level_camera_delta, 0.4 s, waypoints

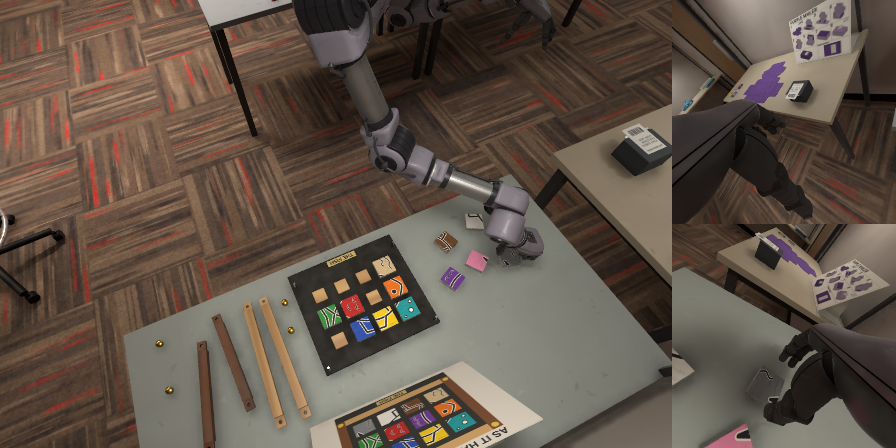R 457 967 451, 0 100 1, 98 0 18, 62, tips 14 8 124, 24 85 126, 5 85 125, -11 40 66, -27 38 59. L 530 720 1016, 0 100 0, -98 0 21, 96, tips 15 12 123, 26 -105 124, 5 -106 125, -16 -106 122, -40 -102 103. Base. Camera 1031, -4 87 49, 100 5 0

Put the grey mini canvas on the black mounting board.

R508508501498504499499t500500500i500500500m500501500r500500500l500500499 L499500500500500500500t500500500i500500500m500500500 B500500500
